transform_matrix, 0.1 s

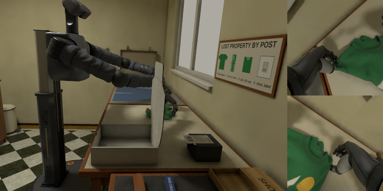R 669 -1 54, -10 2 -99, 99 -11 -11, 38, tips 15 20 124, 21 73 125, 4 74 125, -13 74 122, -28 76 109. L 661 213 73, -22 -1 -98, -97 -7 22, 0, tips 16 -46 122, 22 -59 126, 4 -56 124, -12 -51 121, -28 -53 110. Base. Camera 495 -1186 442, 0 97 -23, 100 1 5
right matrix: 0.108 0.989 -0.105 0.669 0.994 -0.107 0.016 -0.001 0.005 -0.106 -0.994 0.054; gripper: 0.038; thumb: 0.015 0.020 0.124; index: 0.021 0.073 0.125; middle: 0.004 0.074 0.125; ring: -0.013 0.074 0.122; little: -0.028 0.076 0.109
left matrix: 0.073 -0.974 -0.215 0.661 -0.997 -0.072 -0.013 0.213 -0.002 0.216 -0.976 0.073; gripper: 0.000; thumb: 0.016 -0.046 0.122; index: 0.022 -0.059 0.126; middle: 0.004 -0.056 0.124; ring: -0.012 -0.051 0.121; little: -0.028 -0.053 0.110
base: 0.000 0.000 0.000

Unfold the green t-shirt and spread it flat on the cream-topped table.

right matrix: 0.100 0.990 -0.098 0.670 0.995 -0.099 0.011 0.001 0.001 -0.098 -0.995 0.042; gripper: 0.039; index: 0.021 0.074 0.125
left matrix: 0.072 -0.974 -0.216 0.661 -0.997 -0.071 -0.014 0.213 -0.002 0.217 -0.976 0.073; thumb: 0.018 -0.064 0.112; index: 0.020 -0.042 0.119; middle: 0.005 -0.050 0.122
